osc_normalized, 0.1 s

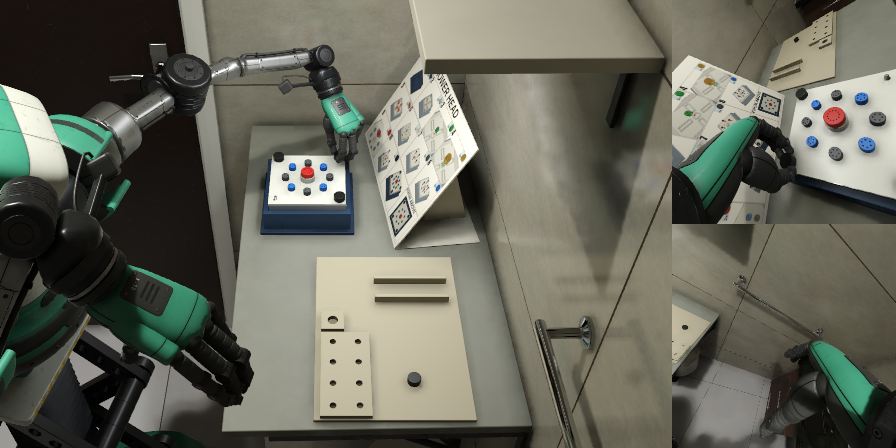R 439 -271 547, 0 0 -100, 100 0 0, 96, tips 15 -12 123, 21 106 124, 4 106 125, -13 107 122, -28 104 102. L 422 657 95, -1 0 -100, -74 67 1, 16, tips 15 -29 125, 25 -59 125, 6 -61 125, -10 -43 56, -22 -42 51. Base. Camera 665 -671 1154, -13 71 -69, 98 19 1

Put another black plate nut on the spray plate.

[0.000, 0.000, 0.000, 0.000, 0.000, 0.000, -1.00, 0.000, 0.000, 0.000, 0.000, 0.000, 0.000, 0.000, 0.000, 0.000, 0.000, 0.000, 0.000, 0.000, 0.000, 0.000, 0.000, 0.000, 0.000, 0.000, 0.000, 0.000, 0.98, 0.000, 0.000, 0.000, 0.000, 0.000, 0.000, 0.000, 0.000, 0.000, 0.000, 0.000, 0.000, 0.000, 0.000, 0.000, 0.000, 0.000, 0.000]
